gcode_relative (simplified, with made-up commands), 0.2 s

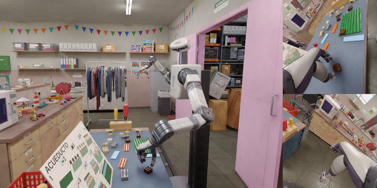R 340 -477 451, 0 0 -100, 100 0 0, 96, tips 15 -12 123, 21 106 124, 4 106 125, -13 107 122, -28 104 102. L 402 593 68, 0 0 -100, -70 72 0, 42, tips 14 -18 124, 24 -75 125, 6 -75 125, -10 -40 66, -21 -39 60. Base. Camera 491 1399 522, -7 -99 -13, -100 7 0

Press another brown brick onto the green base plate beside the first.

T2 G91 G1 X-0.2 Y0.6 Z-0.7 A0.4 B-0.2 C-0.3 S42.2
